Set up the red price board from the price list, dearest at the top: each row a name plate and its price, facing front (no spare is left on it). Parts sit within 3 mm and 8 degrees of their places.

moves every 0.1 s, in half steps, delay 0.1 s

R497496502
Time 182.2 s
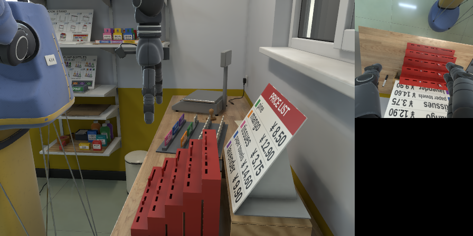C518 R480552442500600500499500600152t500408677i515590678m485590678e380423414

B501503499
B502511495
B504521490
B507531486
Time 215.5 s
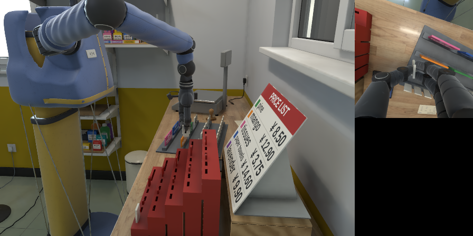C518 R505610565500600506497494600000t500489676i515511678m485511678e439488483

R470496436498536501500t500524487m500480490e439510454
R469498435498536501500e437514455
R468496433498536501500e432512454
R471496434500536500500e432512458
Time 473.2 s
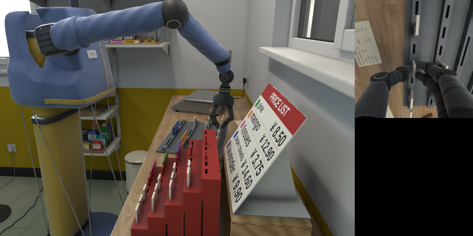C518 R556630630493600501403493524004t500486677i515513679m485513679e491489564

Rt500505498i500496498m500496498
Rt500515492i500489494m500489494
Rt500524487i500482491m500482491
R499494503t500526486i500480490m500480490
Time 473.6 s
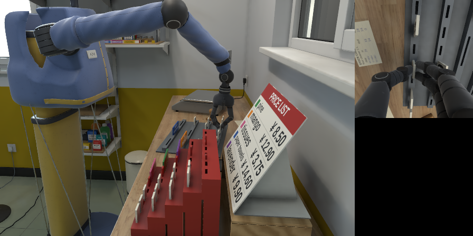C518 R556630630493600501403493524001t500488676i515511678m485511678e491489564

R499490503m500480490
R498484501
R498476501i500480491
R499466498
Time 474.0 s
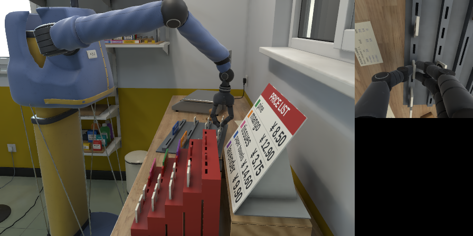C518 R556628630493600501403493524000t500489676i515511678m485511678e491488564

R499458491500504500500
R499456470500512500500
R501454446500522500500e486480460
R504452426501530502500e480480445
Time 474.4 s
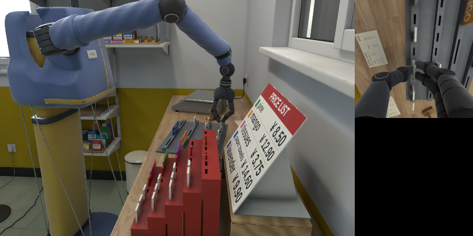C518 R556619625494600502405493530000t500489676i515511678m485511678e489483560

R500452417501534502500
R495458415498536501500
R492460419498536501500
R487464426500536500500
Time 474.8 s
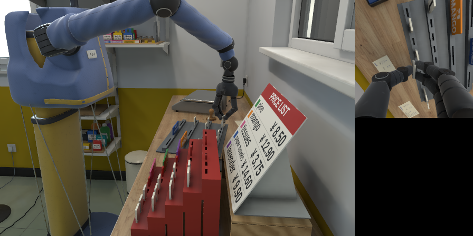C518 R556610607494600504416493553000t500489676i515511678m485511678e483478545

R484466428500538500500
R481470430498538501500e468494440
R475472433498536501500e467494443
R470474436498536501500e465500439
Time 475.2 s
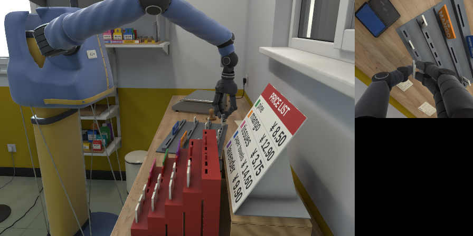C518 R553604591495600505434493575000t500489676i515511678m485511678e475476529

R467476438501536502500e462502439
R464480442501536502500
R462482446500536500500
R459484450498536501500
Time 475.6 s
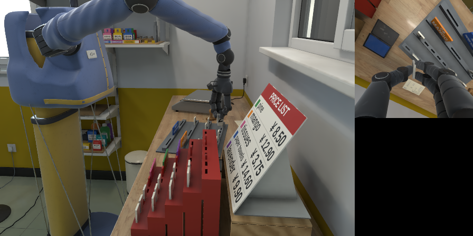C518 R546599577497600507457492590000t500489676i515511678m485511678e465475514

R458486451498538501500
R457486453500538500500e456506447
R456486452501536502500e454504448
R455486454501536502500e453504451
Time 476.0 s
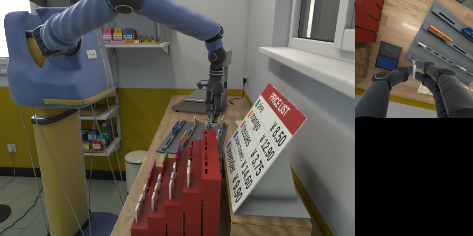C518 R536596564499600508487492599000t500489676i515511678m485511678e452475498

R455488454498536501500e453510451
R457488453498536501500e451512452
R458488455500536500500e451510455
R459488452500536500500e450510457
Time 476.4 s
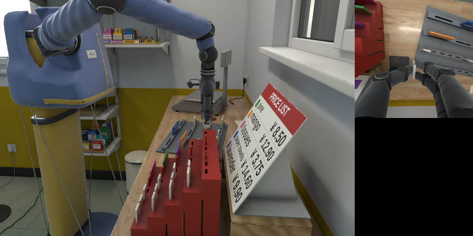C518 R528595555501600507511493599000t500489676i515511678m485511678e444476490

R459486450501536502500e448510458
R461486449501538502500
R465484448498538501500
R469482446498536501500
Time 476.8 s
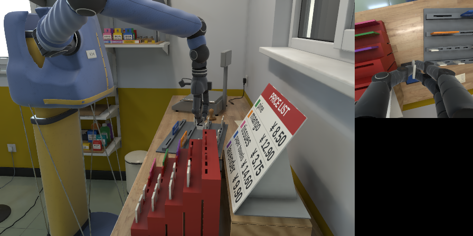C518 R519592543503600507538492592000t500489676i515511678m485511678e431478480

R474480443498536501500
R478480441500536500500e452504472
R481478439500536500500e453502474
R485476437498536501500e459504477
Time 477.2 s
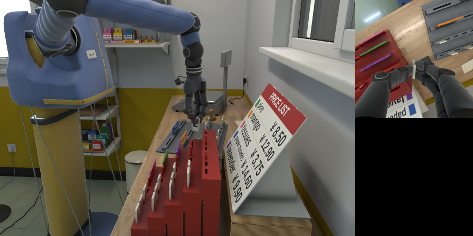C518 R514589530505600506562492578000t500489676i515511678m485511678e420479473

R489478437498536501500e464502482
R492480435498538501500e466484490
R493478432498538501500e468478493
R496476433500536500500e468492489
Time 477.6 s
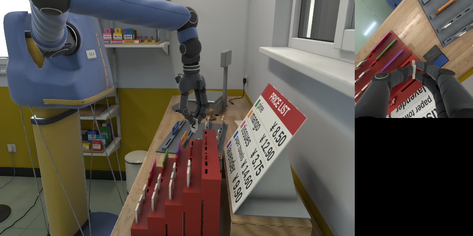C518 R512585515506600504581493558000t500489676i515511678m485511678e411477469

R495480431500536500500e471504487
R496482429498536501500e474508487
R496482426497536499500e477512488
R495486424497536499500e477512488
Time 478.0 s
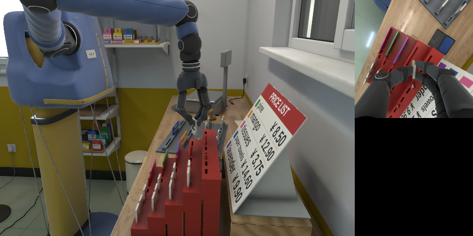C518 R511581499506600503594493534000t500489676i515511678m485511678e404476467

R492490422498538501500e478510490
R490496418500538500500e477514488
R487502417499536498500e476520486
R484512417497530499500e479522487
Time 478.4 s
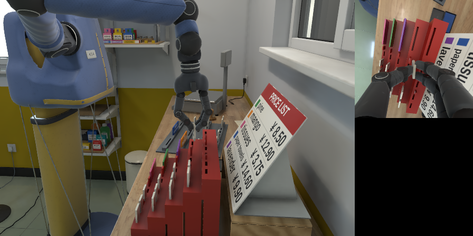C518 R510580481507600502600493506000t500489676i515511678m485511678e398478464

R482520420498524501500e485520490
R485526437498514501500
R489530458497506499500
R492530479
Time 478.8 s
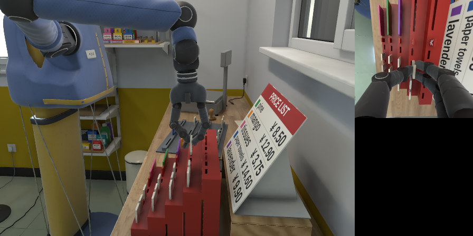C518 R507586465507600500599493491000t500489676i515511678m485511678e394482462

R494524494
R497514502
R499504503
hold
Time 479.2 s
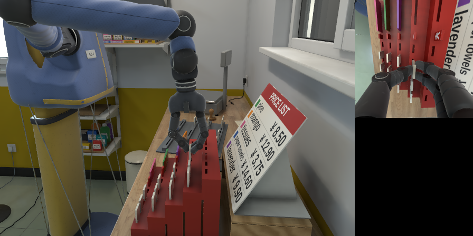C518 R506591463507600500599493491000t500489676i515511678m485511678e393485461

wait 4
R499496505
hold
hold
hold
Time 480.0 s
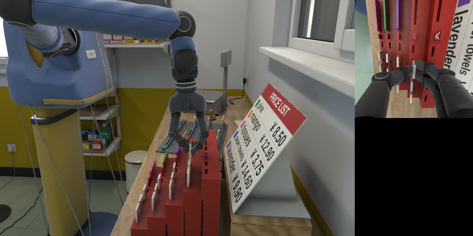C518 R506591463507600499599493491000t500489676i515511678m485511678e393485461

R498498504
R496502505500498500500
R497506506
R499506505500498500500
R499508503
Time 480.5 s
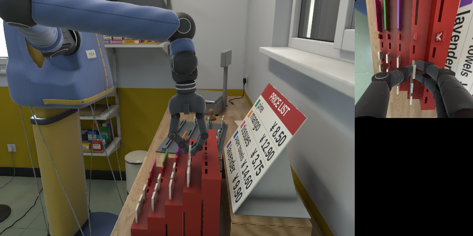C518 R506592464507600500599493492000t500489676i515511678m485511678e393486461

R499508503
R498508504
R498506504
R498506504
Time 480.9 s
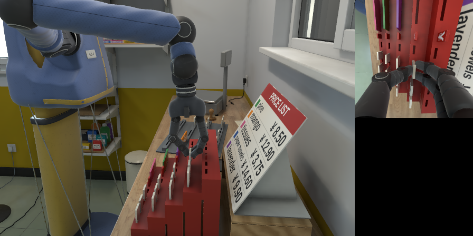C518 R506595463507600500599493492000t500489676i515511678m485511678e394487461

R498506504
R498506504
R499506503e505502501
R499504503
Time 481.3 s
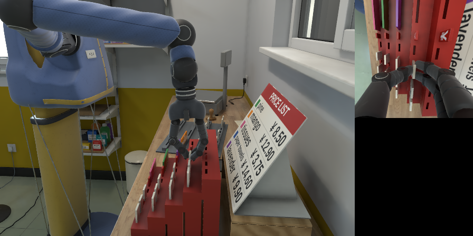C518 R506597463507600500599493492000t500489676i515511678m485511678e394488460

R498500504
hold
hold
Rt500520490i500484493m500484493
R499496505t500508497i500494498m500494498
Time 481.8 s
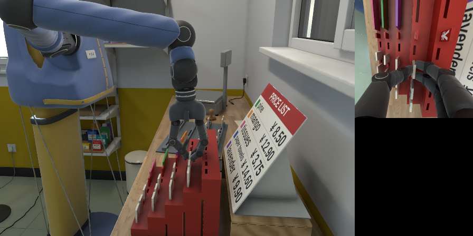C518 R506597463507600500599493492000t500489676i515511678m485511678e394487461

R499494505t500499500i500501500m500501500
R499492503t500498500i500502500m500502500
R499488503t500497500i500503500m500503500
R498478504t500497500i500504500m500504500
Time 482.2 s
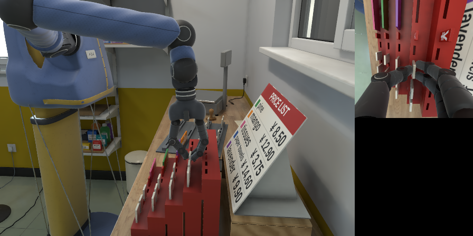C518 R506597463507600500599493492004t500487677i515513678m485513678e394487461

R498462508500498500500t500489500i500510500m500510500
R496452514500494500500
R495456531500484500500
R494466545500474500500e503482505
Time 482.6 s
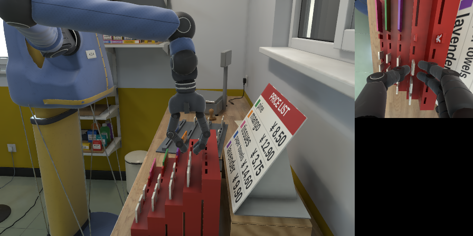C518 R506590465507600500600493495021t500478677i515521678m485520678e393485461

R497476555500466500500
R497484559500464500500
R496490558500462500500
R497494555501462502500
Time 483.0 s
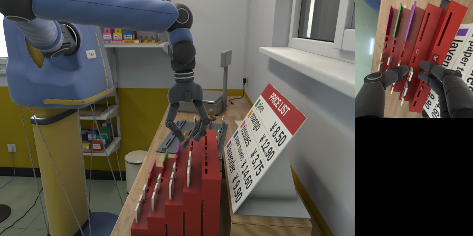C518 R505585475508600501598492518026t500475677i515524678m485523678e393482462

R498496552501464502500
R501498550500464500500e518492508
R503500549500462500500e518490508
R503502549500462500500e521492509
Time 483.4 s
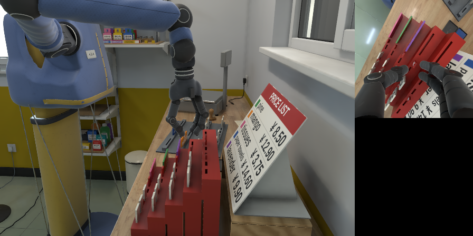C518 R505585486506600503589493544026t500475677i515524678m485523678e395480463

R503504549500462500500
R502506547500462500500
R504506546501462502500
R504506546503464501500
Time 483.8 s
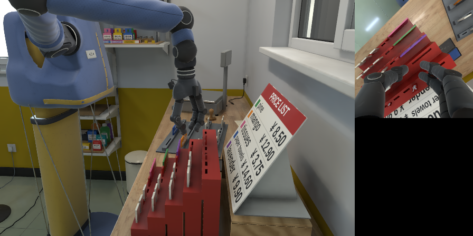C518 R507586496505600504573493568026t500475677i515524678m485523678e400478465

R505506545502464499500
R504506544500462500500
R506506543500462500500e529492513
R507508544500464500500e526492513
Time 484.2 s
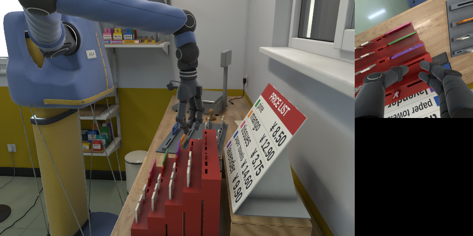C518 R508589505503600506551493586026t500475677i515524678m485523678e405477467

R505508545500464500500e528496512
R505508545502462499500e528500512
R504508544502462499500e526498513
R502510543500462500500
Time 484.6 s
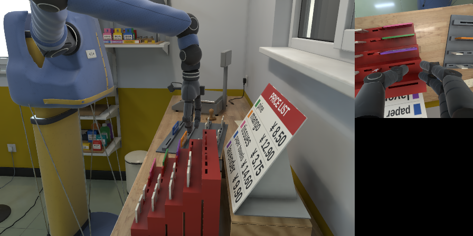C518 R510591514502600507525493597026t500475677i515524678m485523678e411475470

R504508544500464500500
R504508544500464500500
R503508545500462500500
R503506545500462500500
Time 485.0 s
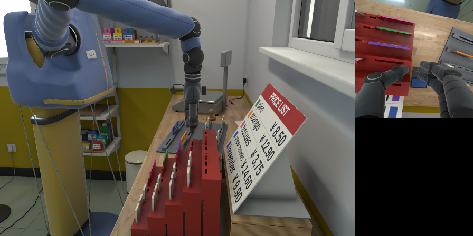C518 R511594523499600507497493600026t500475677i515524678m485523678e418474474

R503506545500462500500e528494516
R503508545502462499500e530492520
R503510545502464499500
R503510545500464500500
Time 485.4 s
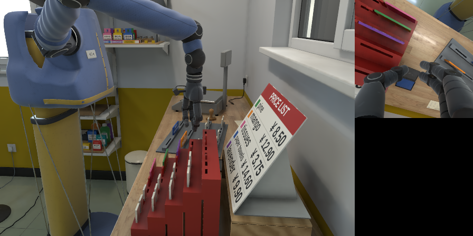C518 R512596533497600507468493595026t500475677i515524678m485523678e425472478

R502512547500462500500
R502514547500462500500
R505516548500464500500
R506516547500464500500
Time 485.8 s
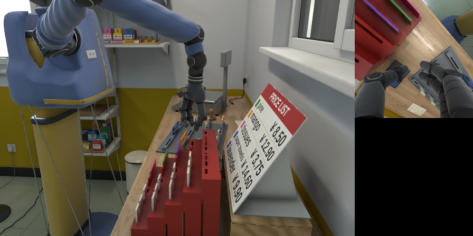C518 R513599542495600506443492582026t500475677i515524678m485523678e432471483

R507518549500462500500e538526517
R507520549502462499500e537534516
R508524551502464499500
R510526554499464498500
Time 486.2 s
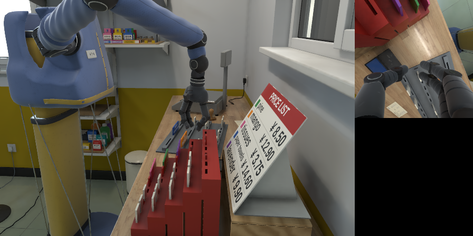C518 R515604552494600505422492563026t500475677i515524678m485523678e441475488

R512528557499462498500
R514530556500464500500
R512534553500466500500
R513534550502470499500e544514539
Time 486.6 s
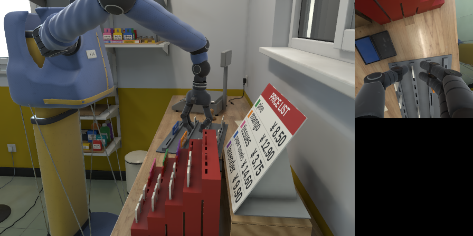C518 R518611563493600502408492539026t500475677i515524678m485523678e451477497

R512534549502480499500
R508534542499490498500
R504530528
R502522515
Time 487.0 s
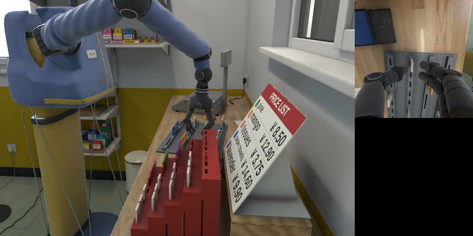C518 R521619573492600501403492524026t500475677i515524678m485523678e460480505

R500514507
R499506503
hold
hold
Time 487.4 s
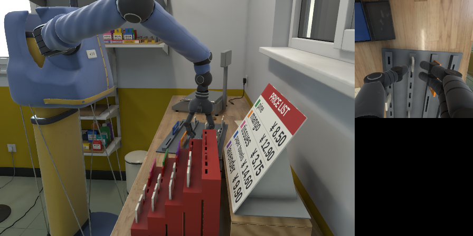C518 R522623575493600501403493524026t500475677i515524678m485523678e462483506

hold
R500508500t500505500i500494500m500495500
R501518497
R499524498t500505500i500494500m500495500
R498524501t500505500i500494500m500495500
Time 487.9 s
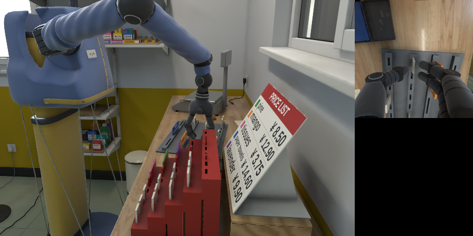C518 R522625574493600501403493524019t500478677i515520678m485520678e462484506

R499518503t500505500i500494500m500495500
R499508503t500505500i500494500m500495500
R498502504t500505500i500494500m500495500
Rt500505500i500494500m500495500
